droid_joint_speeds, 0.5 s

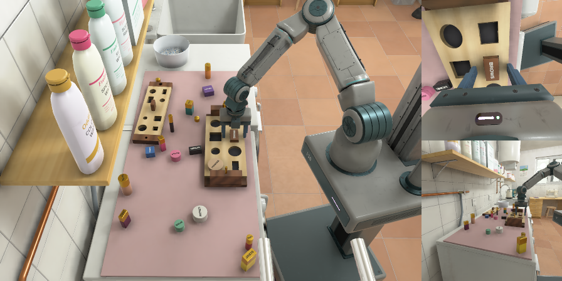R joints -91 -60 -112 123 -74 58 -52, 388 -257 54, -1 -1 -100, -97 25 1, 68. Torso joints 583. Base. Camera 692 601 1038, -16 -65 -75, -97 25 -1

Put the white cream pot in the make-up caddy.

[-0.03, 0.15, 0.19, -0.02, 0.26, 0.10, 0.14, 0.38, 0.000, 0.000, 0.000, 0.000]
